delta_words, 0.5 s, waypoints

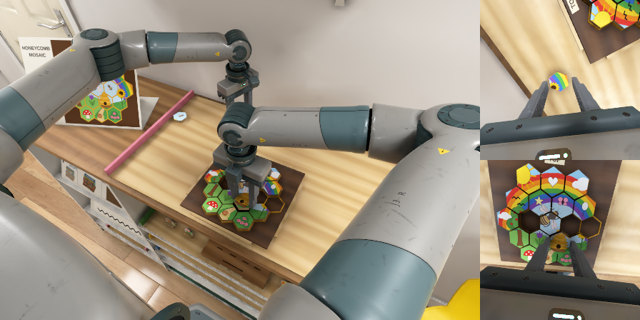R -17 620 399, 0 100 0, 85 0 -53, 45. L -26 623 713, 0 100 -1, -76 -1 -64, 56. Base. Camera 674, -3 76 65, 100 4 0

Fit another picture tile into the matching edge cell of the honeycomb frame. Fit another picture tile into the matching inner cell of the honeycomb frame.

R left 4 down 2 away 1 ccw 2 close 10 L right 2 down 2 away 5 tipaway 1 B500500500
